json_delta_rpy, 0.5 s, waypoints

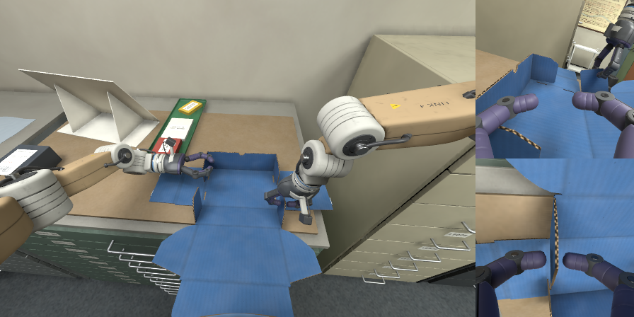R 370 -126 80, 18 13 -98, 5 99 14, 16, tips 0 -17 130, 0 16 130. L 492 75 115, 2 -100 -6, -95 -4 30, 33, tips 0 26 130, 0 -24 131. Base. Head 0 46. Camera 94 0 552, 70 0 -72, 0 -100 0

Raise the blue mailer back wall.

{"right": {"position": {"x": 0.0, "y": -0.2, "z": 0.3}, "rotation": {"roll": 0.0, "pitch": 0.1, "yaw": 0.0}, "grip": 0.06, "thumb": {"thumb_x": 0.0, "thumb_y": 3.9, "thumb_z": -0.8}, "index": {"index_x": 0.0, "index_y": -6.6, "index_z": -0.8}}, "left": {"position": {"x": -3.3, "y": 0.4, "z": -8.6}, "rotation": {"roll": -0.7, "pitch": 2.8, "yaw": -0.1}, "grip": 0.33, "thumb": {"thumb_x": 0.0, "thumb_y": -0.3, "thumb_z": -0.5}, "index": {"index_x": 0.0, "index_y": -8.0, "index_z": 1.5}}, "base": {"forward": 0.2, "left": 0.7, "turn_left": 0.0}, "head": {"pan": -0.2, "tilt": -0.1}}
